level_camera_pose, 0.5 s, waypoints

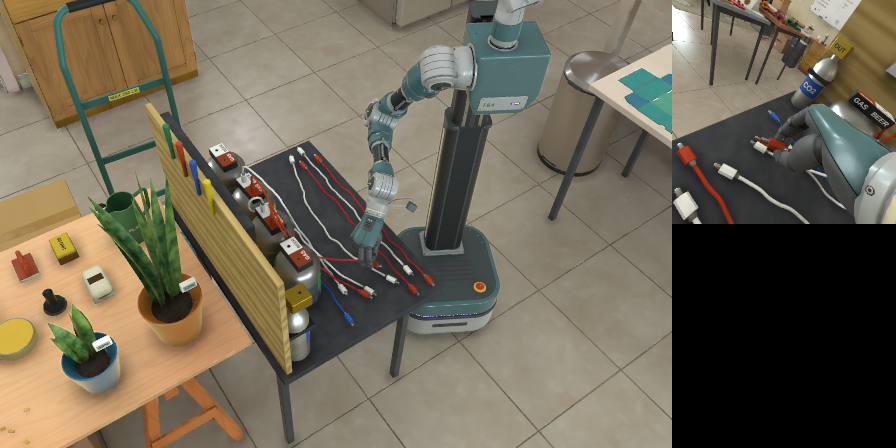R 113 1533 1130, 4 97 -25, -52 -19 -83, 10, tips 15 34 125, 24 59 126, 6 59 125, -10 43 56, -22 42 51. Base. Camera 2334, 1 77 64, 100 -1 0
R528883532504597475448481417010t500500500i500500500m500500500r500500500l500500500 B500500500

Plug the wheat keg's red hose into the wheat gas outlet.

R524869529486591460427463443000t502523492i498487496m499490496
